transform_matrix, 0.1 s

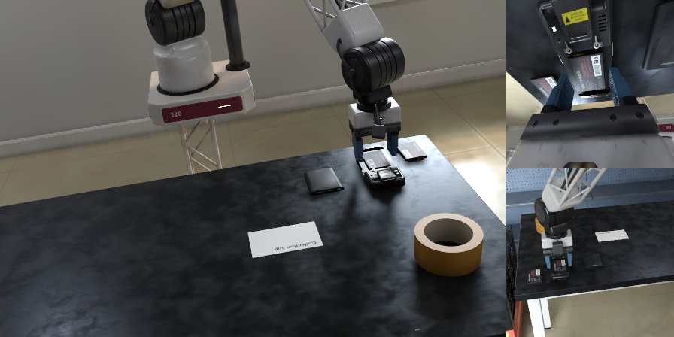R 852 401 39, 0 0 -100, -2 -100 0, 60. Camera 1891 94 636, -87 4 -49, 12 99 -13
matrix: 1.000 -0.020 -0.004 0.852 -0.020 -1.000 0.004 0.401 -0.004 -0.004 -1.000 0.039; gripper: 0.060

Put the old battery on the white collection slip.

matrix: 1.000 -0.019 -0.001 0.855 -0.019 -1.000 0.005 0.401 -0.001 -0.005 -1.000 0.029
